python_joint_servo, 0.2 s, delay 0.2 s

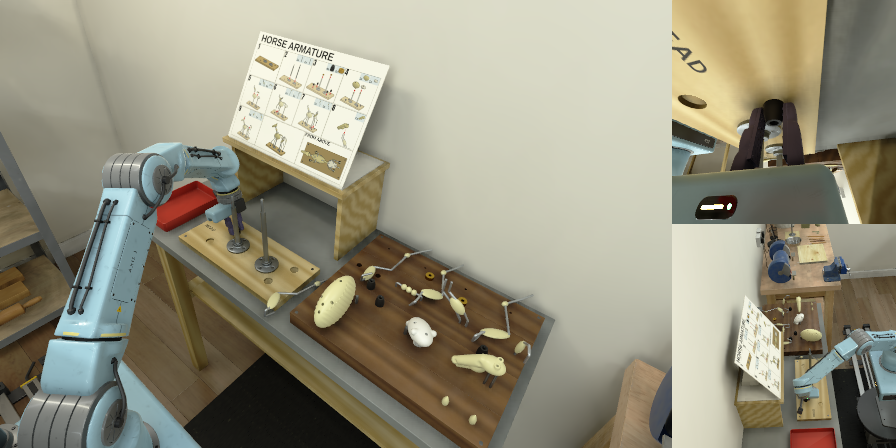R joints -36 51 -11 70 -27 79 99, 607 278 -2, 0 -25 -97, 100 0 0, 21. Torso joints 462. Base. Camera 65 -464 714, 64 46 -61, 62 -78 6
arm.servo_j([-0.636, 0.890, -0.190, 1.216, -0.476, 1.385, 1.722])
arm.gripper.move(0.021)
torso.move(0.462)
base.move(0.000, 0.000, 0.000)

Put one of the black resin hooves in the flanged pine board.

arm.servo_j([-0.635, 0.898, -0.189, 1.219, -0.471, 1.372, 1.729])
arm.gripper.move(0.000)
